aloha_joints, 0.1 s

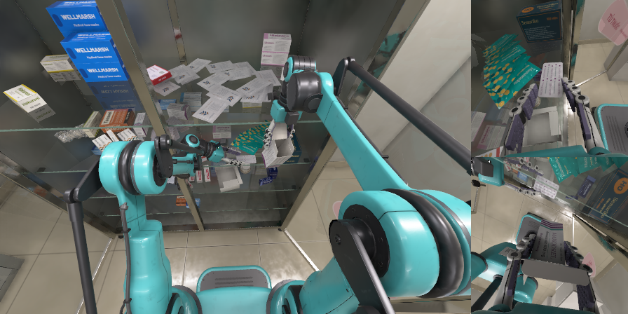R joints 1 11 96 5 95 167, 505 -168 240, -8 8 -99, 21 -97 -10, 57. L joints -2 41 143 52 78 100, 608 -44 34, 18 -78 -60, -97 -23 1, 51. Torso joints 171. Camera 52 -4 737, 62 -3 -78, -4 -100 0
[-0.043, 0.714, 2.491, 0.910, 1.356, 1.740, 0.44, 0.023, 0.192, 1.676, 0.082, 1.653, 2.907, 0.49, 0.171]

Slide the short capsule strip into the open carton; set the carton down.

[-0.057, 0.594, 2.513, 0.880, 1.342, 1.673, 0.43, 0.012, 0.181, 1.683, 0.055, 1.628, 2.908, 0.47, 0.171]
